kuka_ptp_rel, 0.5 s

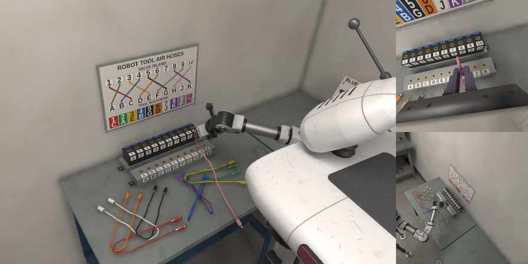R joints 65 90 -84 116 -120 65 51, 829 -30 182, 70 9 -71, 12 -99 0, 12. Torso joints 620. Base. Camera -142 542 1025, 69 -41 -60, -47 -88 6

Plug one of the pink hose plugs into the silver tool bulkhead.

PTP_REL {A1 -1.86, A2 -7.43, A3 -6.32, A4 -4.17, A5 -13.06, A6 -7.32, A7 1.00}
GRIP(0.4)
